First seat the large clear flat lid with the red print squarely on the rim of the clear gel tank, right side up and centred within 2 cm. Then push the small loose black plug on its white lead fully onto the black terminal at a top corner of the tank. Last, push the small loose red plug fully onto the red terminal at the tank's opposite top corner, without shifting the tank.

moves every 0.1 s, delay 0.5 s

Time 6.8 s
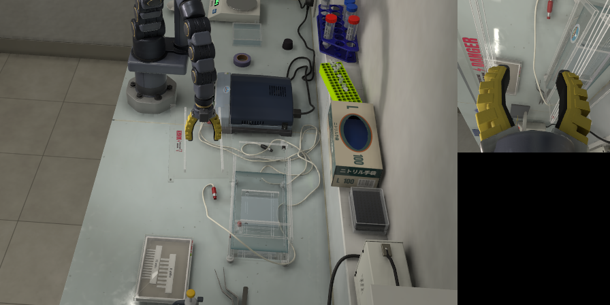C545 R502769535500599487600500503052e489691576

R526501481e520526485
R522500483500501500500e518528488
R516499487
R508500495
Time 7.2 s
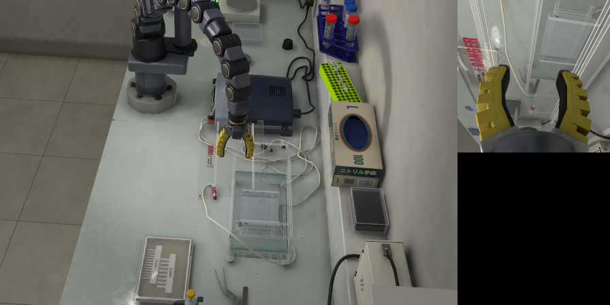C545 R521771522500599487600500497052e499704566

hold
hold
hold
R505497500494500500500
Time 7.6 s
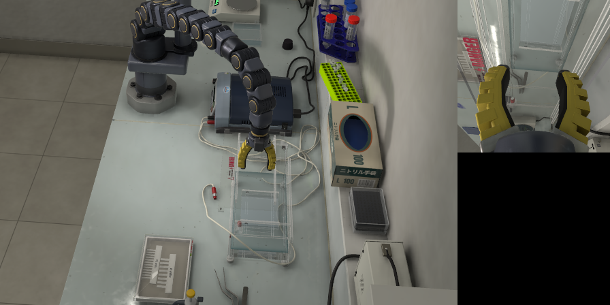C545 R531771515499599487600500495052e505713562

R509496500489500501500
R509497501489500501500
R505499500492500501500
R503506501496500501500
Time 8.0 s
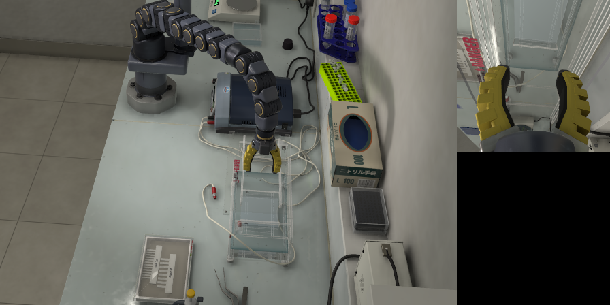C545 R533772514499599487600500495052e507716561

R501516501
R500522503500500500500
R500524503
R500523502
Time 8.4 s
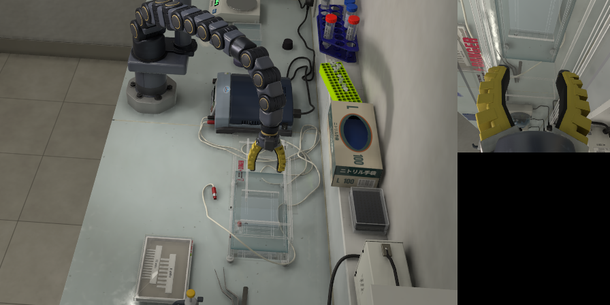C545 R536771514499597474600500495052e509712565

R499522501502500500500
R500520498507500499500
R500518497511500499500
R499515498510500499500
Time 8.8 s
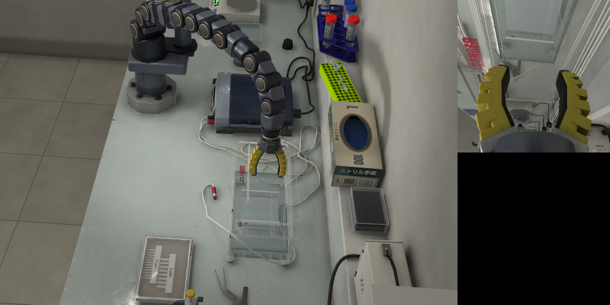C545 R537777515498596471600500495052e510714566

R500510499507500499500
R500505499
hold
hold
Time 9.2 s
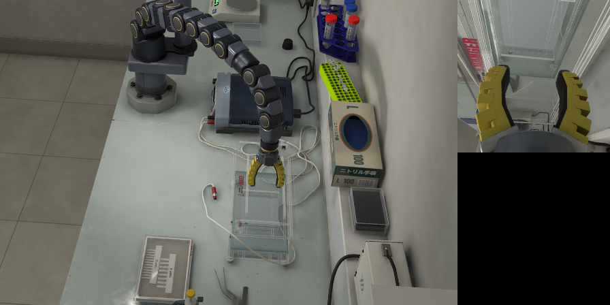C545 R537787515499597475600500495052e510721564

R500502500500500500490
R500502500500500500490
R499501500500500500490
R500501500500500500476
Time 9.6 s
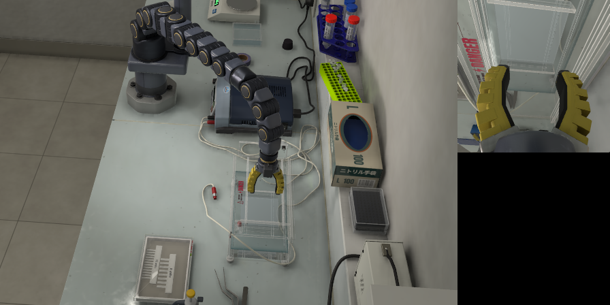C545 R537791514500599486600500495052e510729559

R500501500
hold
R502502501
hold
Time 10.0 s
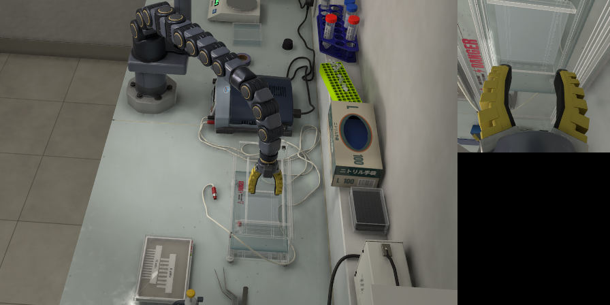C545 R537791514499599486600500495045e510729559

R502494501
R502480502
R501469509500497500500
R502465522501492501500
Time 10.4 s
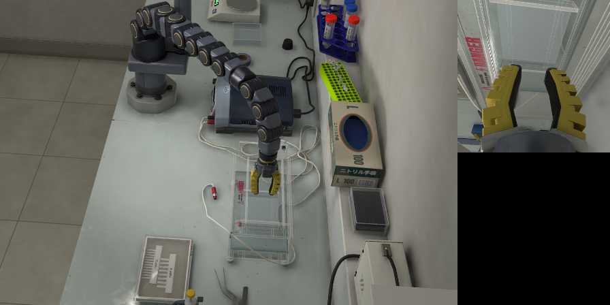C545 R536791514499599486600500495027e510729559

R503467534502487502500
R504472542503484502500
R504479547503483502500
R505485549502482502500
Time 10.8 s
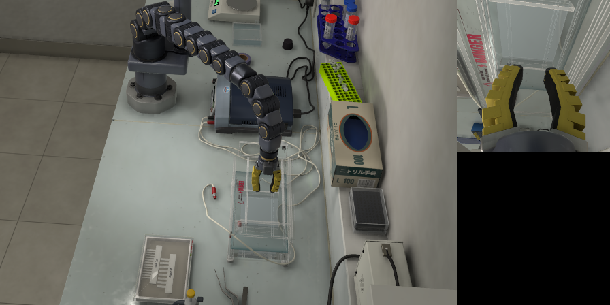C545 R537787514499599486600500495026e510726560

R505491550502482502500
R505496551503483502500
R505504551503482502500
R505512550503481501500
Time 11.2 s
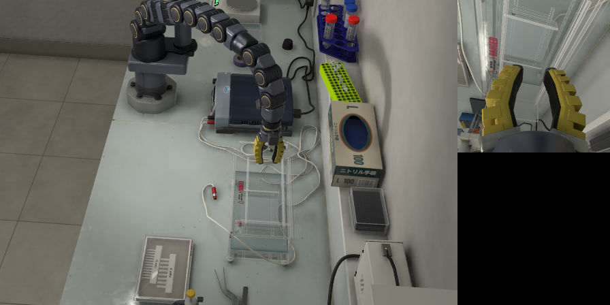C545 R538773528500599488599502513025e509707570

R505521545503481501500
R505530539503481501500
R504538534503482501500
R503543530502483501500
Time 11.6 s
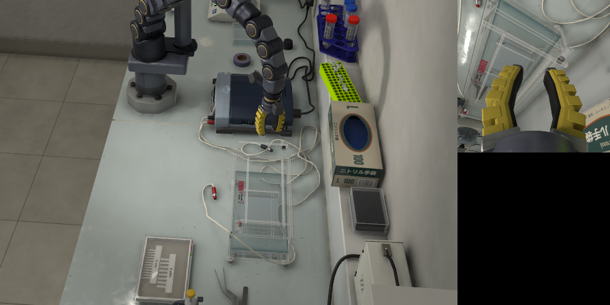C545 R539769550500600491592504539025e511695586

R503544528502483500500
R502544527502483500500
R502541522502485500500
R501539516501490500500
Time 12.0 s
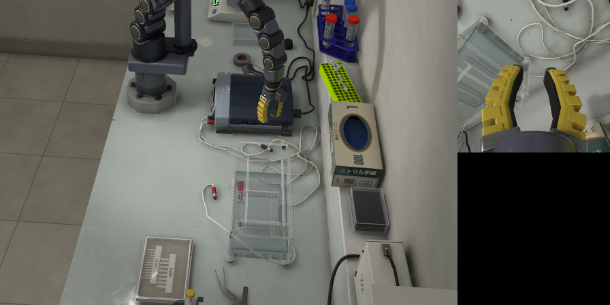C545 R541780572500600496574503567025e516697599

R501534509501495500500
R501529504
R500520501500499500500
hold
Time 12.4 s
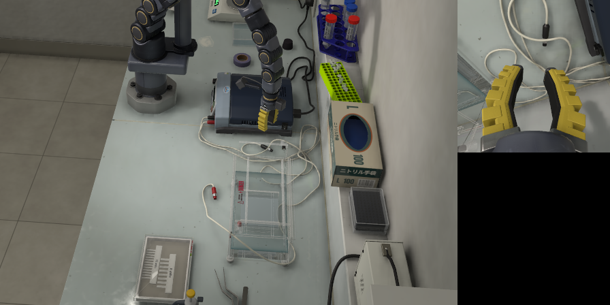C545 R542797583500600499557501582025e521706601

R500501500
hold
hold
R499510499500503500500
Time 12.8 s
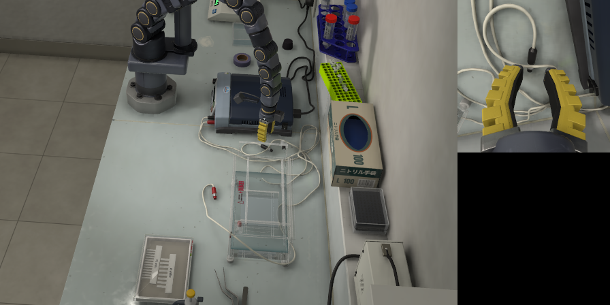C545 R542813588500600500548500587025e526719600

R497520499500505500500
R497521500500504500500
R499516500500502500500
R500509500
R500503500
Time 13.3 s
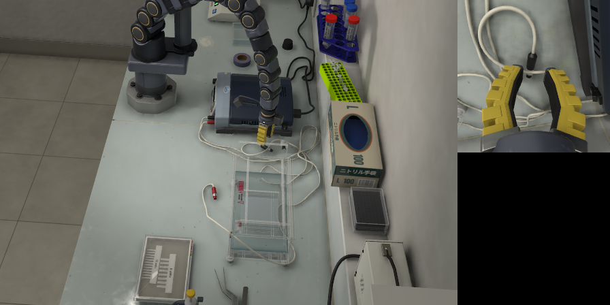C545 R542814588500600500548500588025e526719600

R500502500500500500496
hold
hold
hold
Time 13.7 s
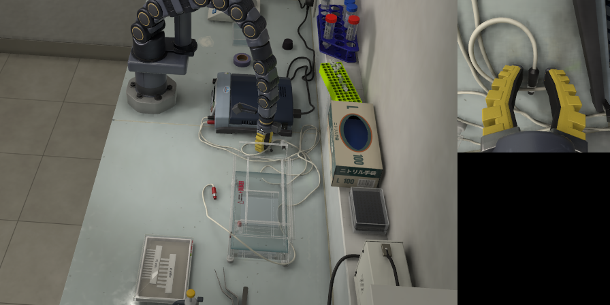C545 R541823588500600500553500585026e528727598

hold
R500502500500500500490
R500502500500500500490
R499502499500500500482
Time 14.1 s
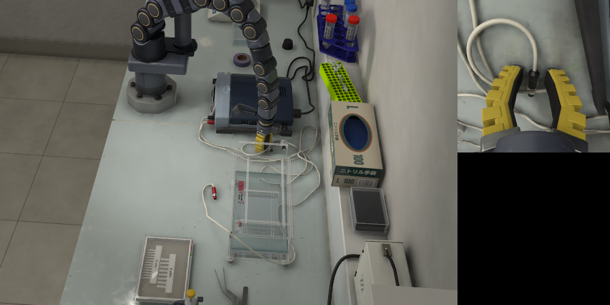C545 R541823588500600500553500585025e528726598

hold
R500500500
hold
hold
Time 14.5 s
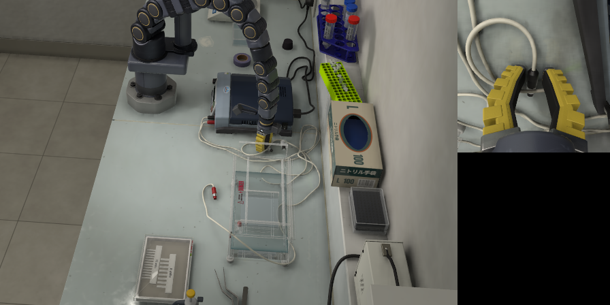C545 R541823588500600500553500585019e528726598

hold
hold
R497501501500495500500
R493500502500490500500
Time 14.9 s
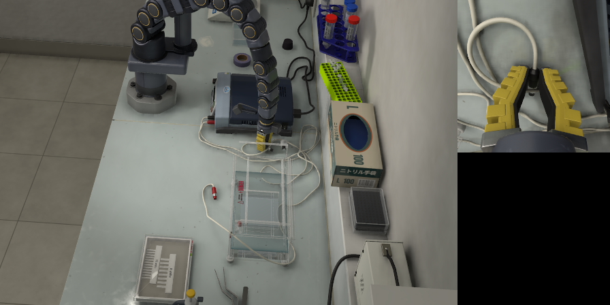C545 R541822588500600500553500585006e528726598

R490500503500487500500
R489499502500485500500
R488499502500485501500
R488499501500485501500
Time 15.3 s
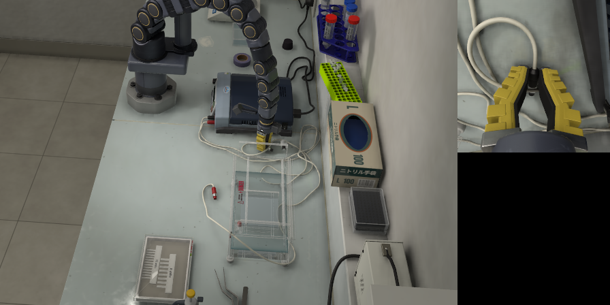C545 R541822588500600500551500586006e528726598

R487500500500485500500
R487500499500485500500
R488500498500484500500
R488498497500486500500
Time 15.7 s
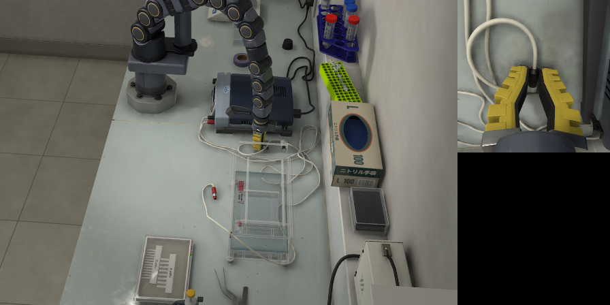C545 R537822589500600500534500594006e526725597

R492487498500493500500
R498474498500501500500
R506467494500511500500
R511467490500521500500
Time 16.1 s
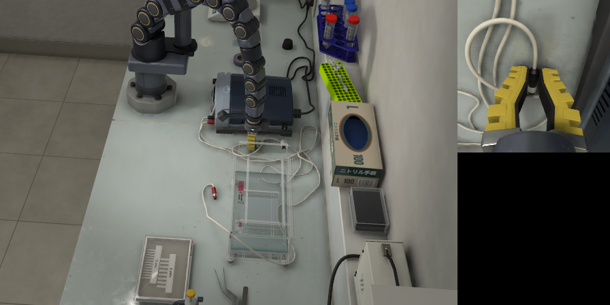C545 R531822589500600500511500599006e522724595

R513472489500526500500
R514477488500528500500
R514480487501528500500
R513480487501527500500
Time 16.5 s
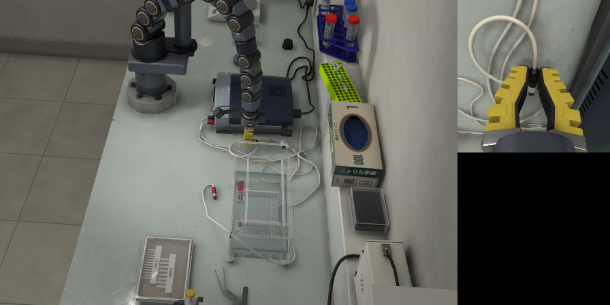C545 R530812587500600500509500600006e518715594

R513480488500528500500
R514480488500528500500
R513481488500528500500
R513480488500527500500
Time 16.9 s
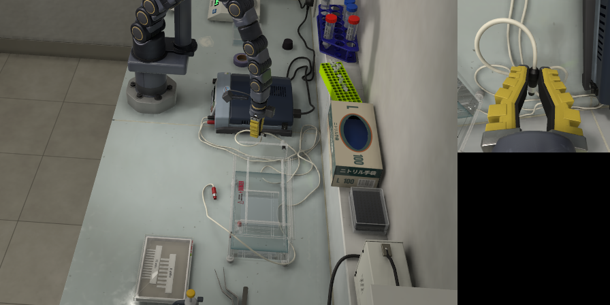C545 R535802582500600500543500590006e518709596

R513480488500527500500
R513480487500528499500
R512481488500527500500
R512482488500525500500
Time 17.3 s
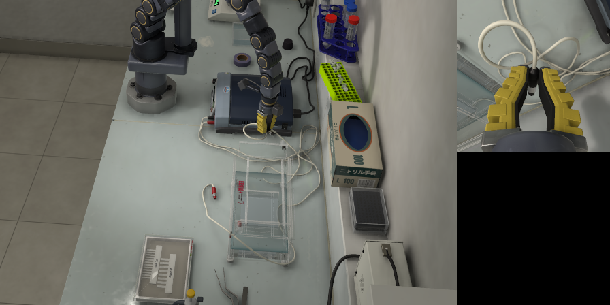C545 R541794577500600501577500564006e519705597

R510488489500522500500
R509494488500519499500
R504505489500512500500
R502511490500505500500
